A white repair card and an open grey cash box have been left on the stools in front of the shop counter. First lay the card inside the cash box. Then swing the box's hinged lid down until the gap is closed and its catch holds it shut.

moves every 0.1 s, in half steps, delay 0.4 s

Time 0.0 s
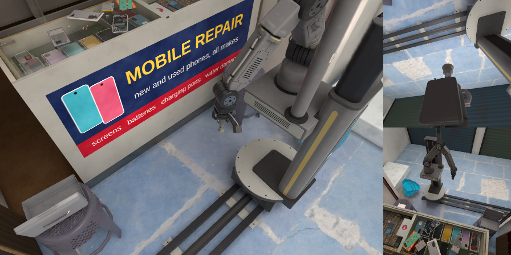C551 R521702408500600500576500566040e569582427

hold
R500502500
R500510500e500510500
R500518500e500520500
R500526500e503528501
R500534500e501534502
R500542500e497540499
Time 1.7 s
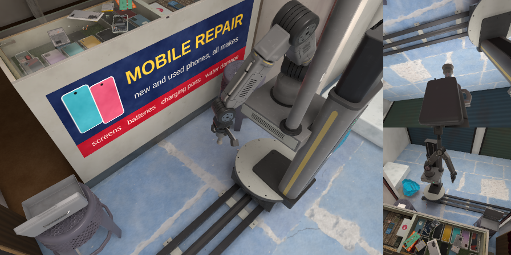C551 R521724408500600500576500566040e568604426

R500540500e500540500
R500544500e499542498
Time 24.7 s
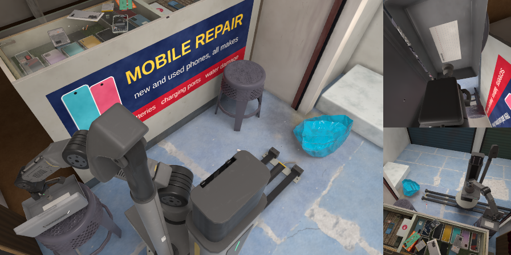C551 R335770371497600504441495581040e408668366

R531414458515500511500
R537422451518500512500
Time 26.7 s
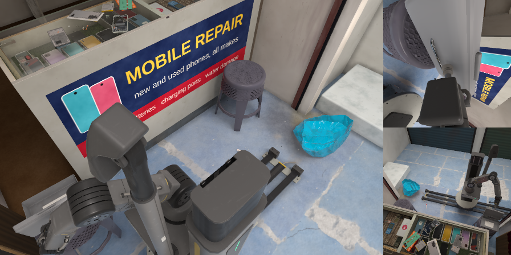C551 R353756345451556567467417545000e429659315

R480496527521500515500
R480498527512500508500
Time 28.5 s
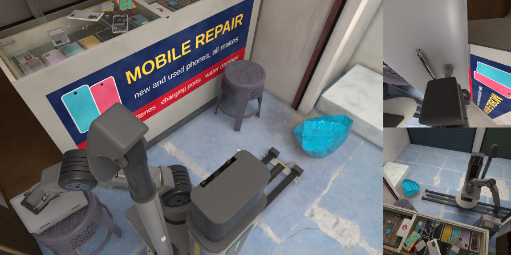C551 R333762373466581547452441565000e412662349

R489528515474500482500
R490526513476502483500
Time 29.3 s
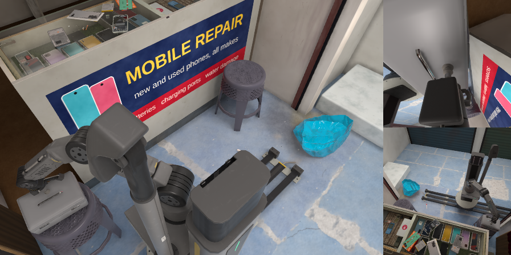C551 R328775380493599510442487580000e405680377

R499510503497502497500
hold
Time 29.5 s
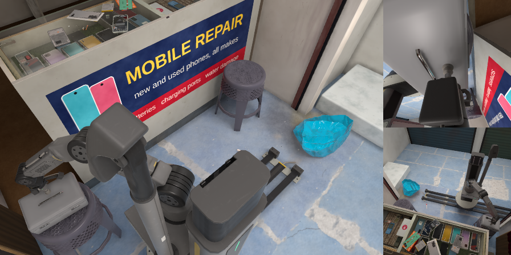C551 R327777381497600505441494581000e404683380

hold
R500508500500500500530
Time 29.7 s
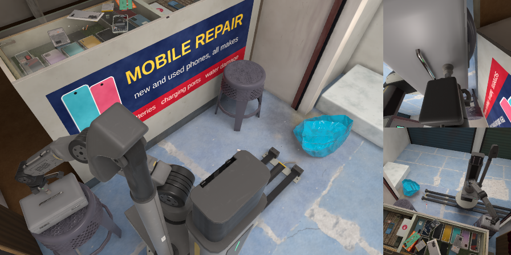C551 R327779381499600501441499581000e403685381

hold
hold
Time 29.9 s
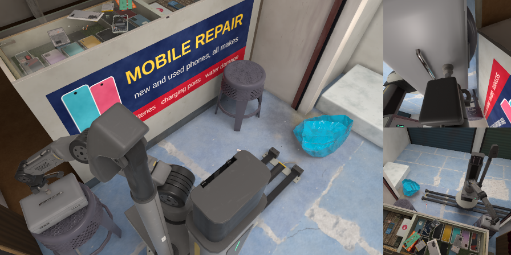C551 R327779381500600500441500581000e403686381

hold
hold
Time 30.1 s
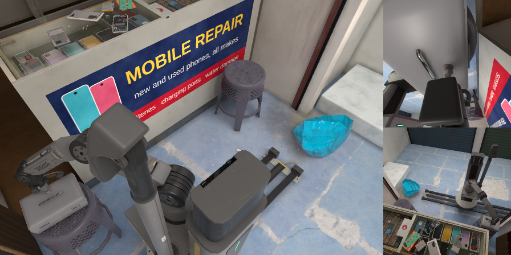C551 R327779381500600500441500581000e403686381

hold
R500500500
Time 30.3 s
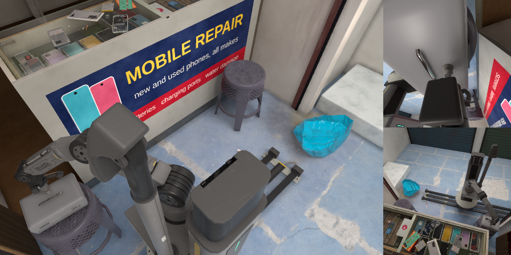C551 R327779381500600500441500581040e403686381

R500490500
R500474500
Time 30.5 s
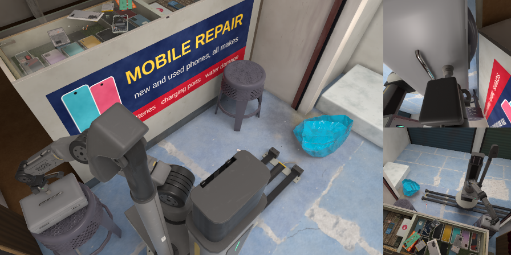C551 R327779381500600500441500581040e403686381

R504452499
R510436498
R525430497
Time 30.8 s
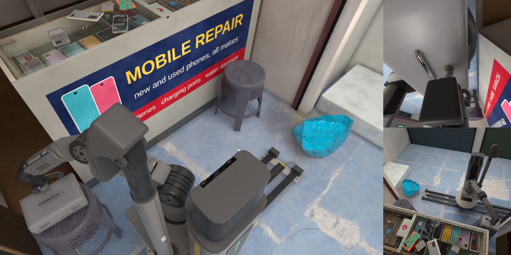C551 R327779381500600500441500581040e403686381

R538432494
R551436493
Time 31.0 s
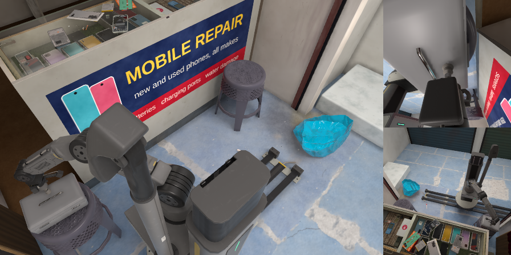C551 R327775381500600500441500581040e404682381

R561444491
R563450491
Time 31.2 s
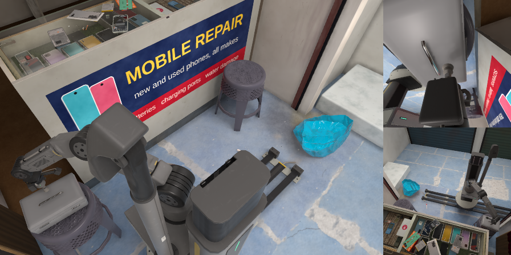C551 R329767381499600500441499581040e408676381

R557458491
R543468494
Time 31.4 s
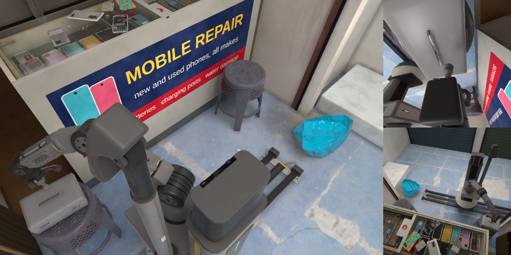C551 R335758380499600500441499581040e413668381

R528478495
R514488497
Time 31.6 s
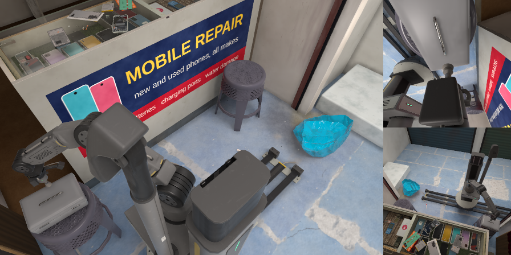C551 R341754379499600500441499581040e419660380

hold
hold
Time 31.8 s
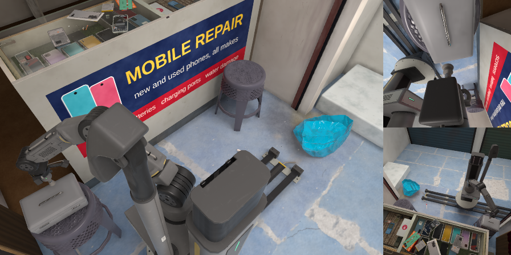C551 R347749378499600500441499581040e423655380

hold
hold
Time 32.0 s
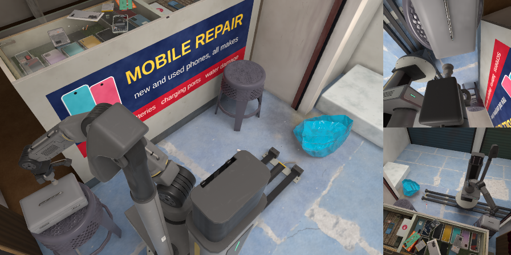C551 R349747378499600500441499581040e425653379

hold
hold
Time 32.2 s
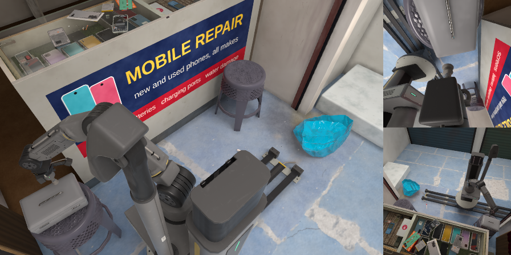C551 R349747377500600500441500581040e425653379

hold
hold
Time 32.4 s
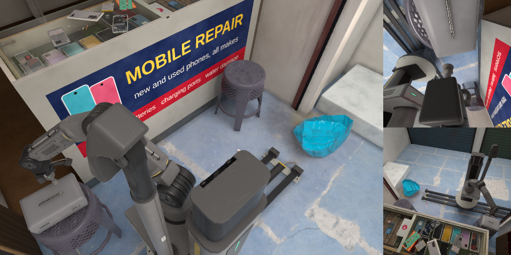C551 R349747377500600500441500581040e425653379

hold
hold
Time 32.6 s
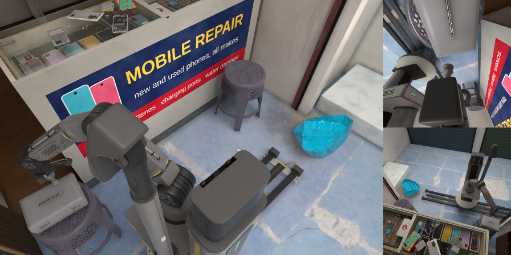C551 R349747377500600500441500581040e425653379

hold
hold
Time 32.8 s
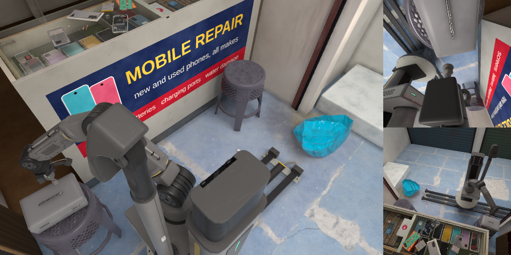C551 R349747377500600500441500581040e425653379

done
